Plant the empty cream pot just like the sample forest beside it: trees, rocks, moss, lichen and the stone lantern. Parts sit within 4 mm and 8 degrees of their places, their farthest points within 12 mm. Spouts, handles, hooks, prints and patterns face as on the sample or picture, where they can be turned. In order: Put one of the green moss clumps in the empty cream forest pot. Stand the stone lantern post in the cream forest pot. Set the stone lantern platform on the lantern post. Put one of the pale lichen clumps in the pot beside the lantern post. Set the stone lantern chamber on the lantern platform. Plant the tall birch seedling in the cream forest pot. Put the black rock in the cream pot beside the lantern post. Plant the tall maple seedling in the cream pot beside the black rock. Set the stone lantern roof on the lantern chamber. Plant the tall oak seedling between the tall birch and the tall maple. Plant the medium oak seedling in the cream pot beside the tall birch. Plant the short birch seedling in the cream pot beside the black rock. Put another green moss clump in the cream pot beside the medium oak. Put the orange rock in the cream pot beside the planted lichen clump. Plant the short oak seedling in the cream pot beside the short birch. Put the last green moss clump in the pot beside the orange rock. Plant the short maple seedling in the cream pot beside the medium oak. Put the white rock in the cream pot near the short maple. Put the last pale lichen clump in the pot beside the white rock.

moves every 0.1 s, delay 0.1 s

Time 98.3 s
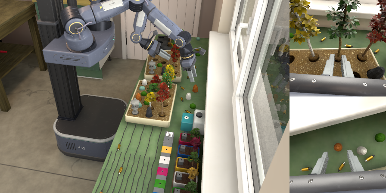C537 R565712572532594488465500406045e486620615 L533708626585550485481502402015e503607659

L487490548
L488489555499499500500
R499499500 L490488554
L492488555
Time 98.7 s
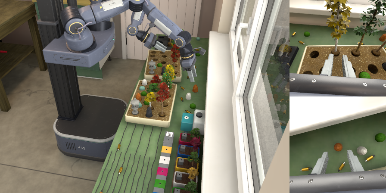C537 R565712572532594488465500406045e486620615 L528704647585550485482501402020e504603673

L493488554
L494489555
L496489554499500500500
L498491555
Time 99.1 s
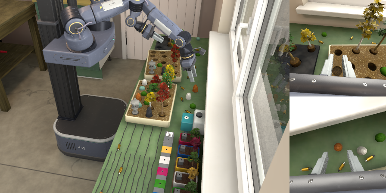C537 R565712572532594488465500406045e486620615 L526699669585550484481501402020e502597690

L499494556
L500500556
L502505552
L505513545
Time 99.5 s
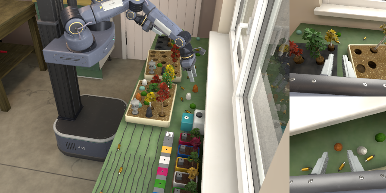C537 R565712572532594488465500406045e486620615 L526699692585550484482500402020e498595707

L508518536500500500500
L509520521
L508516510
L504509502
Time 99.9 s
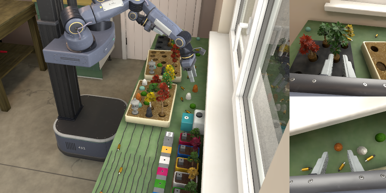C537 R565712572532594488465500406045e486620615 L529706702585550484481500402020e498600713

hold
hold
L499499499
L500500499
L504506498
